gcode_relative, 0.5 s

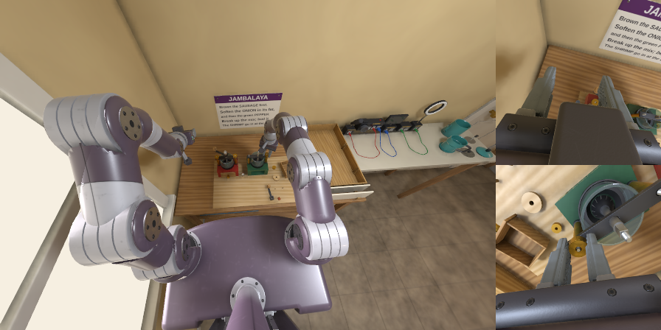R 571 -176 1036, -1 1 -100, 46 89 0, 24. L 536 217 1297, 82 5 -57, 6 -100 0, 60. Base. Camera 13 -5 1842, 52 -5 -85, -10 -100 0

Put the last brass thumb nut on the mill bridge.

T1 G91 G1 X0.4 Y-0.1 Z0.0 A-0.4 B0.1 C-0.1 S39.9
T2 G91 G1 X0.0 Y-0.5 Z0.1
